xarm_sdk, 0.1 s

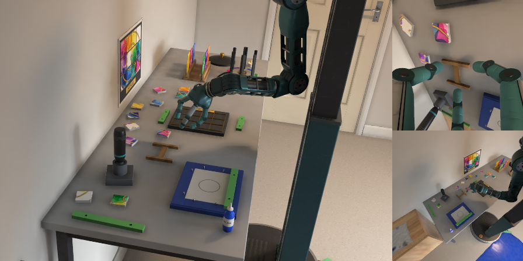R 383 104 101, 44 16 -88, -80 52 -30, 60, tips 0 -38 152, 33 19 152, -34 19 152. Base. Camera 35 1629 916, 17 -86 -48, -97 -23 8
arm.set_servo_cartesian([383.1, 104.5, 100.6, -161.1, 21.1, -116.2])
arm.set_gripper_position(347)
arm.move_thumb(0.0, -38.0, 152.5)
arm.move_index(33.2, 19.2, 152.4)
arm.move_middle(-33.7, 19.5, 152.3)
base.move(0.0, 0.0, 0.0)

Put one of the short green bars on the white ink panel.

arm.set_servo_cartesian([418.4, 63.9, 100.1, -159.9, 19.8, -121.8])
arm.move_thumb(0.0, -38.1, 152.4)
arm.move_index(34.0, 19.4, 153.0)
arm.move_middle(-33.6, 19.6, 152.3)
